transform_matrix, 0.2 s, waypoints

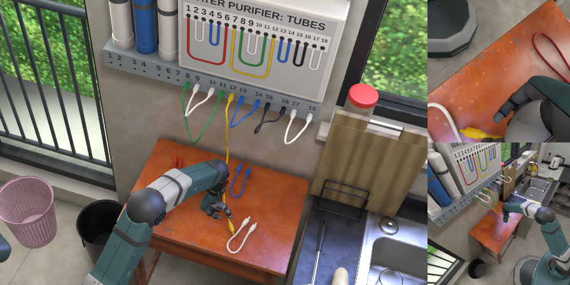R 592 -160 71, 14 -60 -79, -13 78 -61, 14, tips 15 27 124, 15 68 126, 6 43 74. Base. Camera -333 -455 1649, 59 22 -78, 40 -91 4
matrix: -0.982 -0.126 0.139 0.592 -0.185 0.780 -0.598 -0.160 -0.034 -0.613 -0.789 0.071; gripper: 0.014; thumb: 0.015 0.027 0.124; index: 0.015 0.068 0.126; middle: 0.006 0.043 0.074
base: 0.000 0.000 0.000

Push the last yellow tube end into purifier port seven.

matrix: -0.980 -0.144 0.136 0.594 -0.197 0.780 -0.595 -0.168 -0.021 -0.610 -0.792 0.048; gripper: 0.015; index: 0.015 0.068 0.125
